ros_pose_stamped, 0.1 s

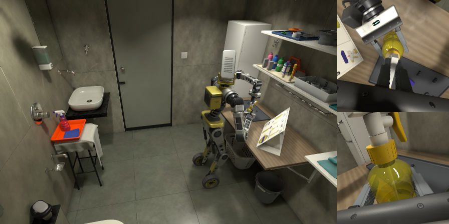R 379 -4 941, 60 79 -10, 79 -61 -1, 60. L 367 -20 1054, -1 -1 -100, -20 98 0, 11. Base. Camera -812 -1464 2003, 17 82 -54, 98 -21 0
right_pose: {position: {x: 0.3793, y: -0.0042, z: 0.9414}, orientation: {x: -0.666, y: -0.327, z: -0.600, w: 0.299}}
right_gripper: {position: 0.0598}
left_pose: {position: {x: 0.3666, y: -0.0200, z: 1.0537}, orientation: {x: 0.098, y: -0.995, z: 0.003, w: 0.005}}
left_gripper: {position: 0.0108}
base: {forward: 0.0000, left: 0.0000, turn_left: 0.000}

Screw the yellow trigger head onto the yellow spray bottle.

right_gripper: {position: 0.0503}
left_pose: {position: {x: 0.3666, y: -0.0200, z: 1.0537}, orientation: {x: 0.113, y: -0.994, z: 0.003, w: 0.005}}
left_gripper: {position: 0.0000}
